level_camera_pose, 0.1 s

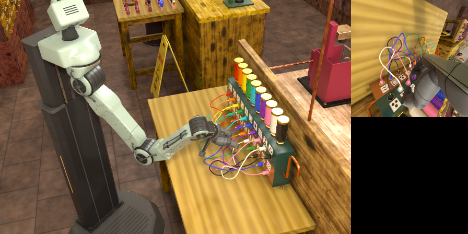R 190 1116 1228, 87 49 0, -28 49 83, 20, tips 22 29 128, 23 84 130, 8 52 90, -14 48 80. Base. Camera 1331, -4 61 79, 100 6 0
R548779557587549500472549583020t500500500i500500500m500500500r500500500 B500500500

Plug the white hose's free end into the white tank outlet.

R546781557587550500472549583021m500501501r500500499
